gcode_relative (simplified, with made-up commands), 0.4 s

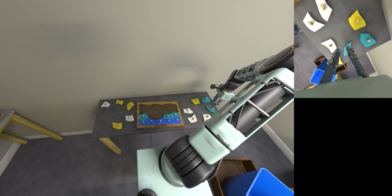R 387 -431 94, 0 1 -100, 96 -29 -1, 28. Base. Camera -5 127 741, 62 -6 -78, -10 -99 0

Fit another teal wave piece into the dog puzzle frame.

G91 G1 X1.9 Y-28.9 Z-19.1
